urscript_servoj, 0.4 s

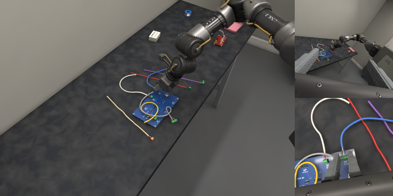R joints 76 88 -108 110 -44 -36 -32, 387 -632 44, 34 -34 -88, -71 -71 0, 17. L joints 63 40 -27 107 -59 39 -85, 478 116 467, -17 -98 -7, -94 14 31, 110. Torso joints 755. Camera 617 120 832, -16 -65 -74, -98 19 4
servoj([1.3222, 1.5363, -1.8799, 1.9140, -0.7761, -0.6297, -0.5646]) # right
rq_move(215) # right
servoj([1.1059, 0.7023, -0.4780, 1.8748, -1.0308, 0.6889, -1.4800]) # left
rq_move(0) # left
set_torso([0.755])

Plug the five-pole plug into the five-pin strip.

servoj([1.3177, 1.5286, -1.8814, 1.9092, -0.7755, -0.6332, -0.5523]) # right
rq_move(254) # right
